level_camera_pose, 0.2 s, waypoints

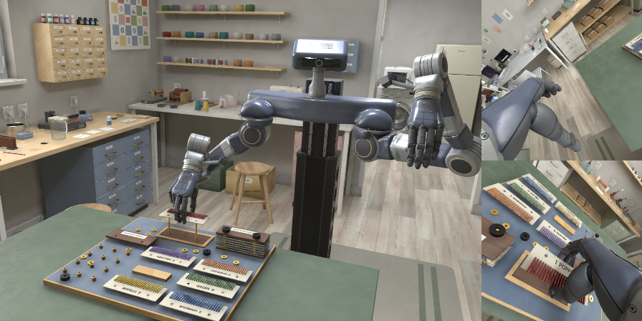R -158 558 1230, 0 100 -1, -35 -1 -94, 54, tips 15 12 124, 24 82 126, 6 81 125, -10 42 57, -22 41 52. L 430 270 978, 0 100 0, 36 0 93, 96, tips 15 12 123, 21 -106 124, 4 -106 125, -13 -107 122, -28 -104 102. Base. Camera 1482, 1 29 96, 100 -3 0
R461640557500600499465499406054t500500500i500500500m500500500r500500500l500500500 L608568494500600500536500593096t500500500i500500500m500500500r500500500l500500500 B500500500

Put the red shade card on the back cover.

R461641558500600500465500406039t500507499i500497500m500496499
